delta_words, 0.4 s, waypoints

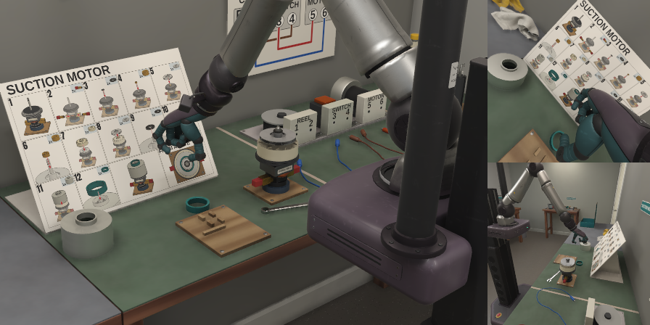R -122 663 1423, 1 100 0, -84 1 55, 32, tips 16 15 108, 16 79 108, 6 43 74, -10 40 66, -21 39 59. Base. Camera 808, 1 43 90, 100 -2 0

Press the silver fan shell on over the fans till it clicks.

R left 151 down 19 near 100 ccw 19 open 1t500500500i500500500m500500499r500500500l500500500 B500500500
